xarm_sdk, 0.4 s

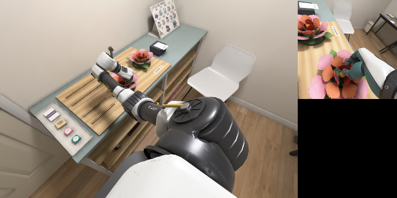R 529 -473 104, 29 -14 -95, -72 -68 -12, 5, tips 15 33 125, 16 61 125, 7 44 74, -10 41 66, -21 40 59. Base. Head -53 53. Camera 38 -64 691, 36 -48 -80, -80 -60 0
arm.set_servo_cartesian([529.4, -472.7, 104.4, -172.5, -17.4, -48.7])
arm.set_gripper_position(44)
arm.move_thumb(14.9, 32.6, 124.5)
arm.move_index(15.9, 61.1, 125.4)
arm.move_middle(6.6, 44.0, 73.5)
arm.move_ring(-10.2, 40.6, 65.8)
arm.move_little(-21.5, 39.8, 58.6)
base.move(0.0, 0.0, 0.0)
head.move(-53.1, 52.7)

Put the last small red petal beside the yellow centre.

arm.set_servo_cartesian([514.5, -474.7, 161.2, -172.5, -17.4, -48.7])
arm.set_gripper_position(159)
arm.move_thumb(14.7, 20.4, 124.5)
arm.move_index(14.9, 73.1, 125.4)
arm.move_middle(6.6, 43.9, 74.5)
arm.move_ring(-10.3, 41.0, 65.1)
arm.move_little(-21.5, 38.8, 59.6)
base.move(0.1, 0.0, 0.0)
